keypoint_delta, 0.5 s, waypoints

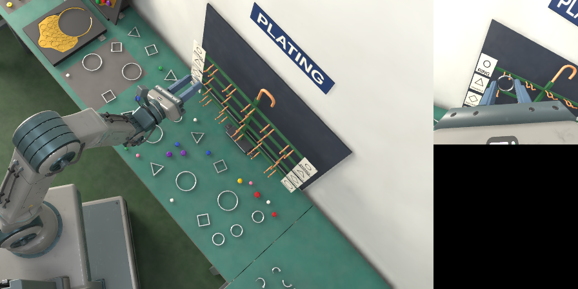R 38 1159 546, 74 3 67, 59 -51 -63, 39. Base. Camera 1485, 9 95 30, 100 -9 0

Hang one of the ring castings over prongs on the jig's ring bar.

R506502502506486495493497507 B500500500
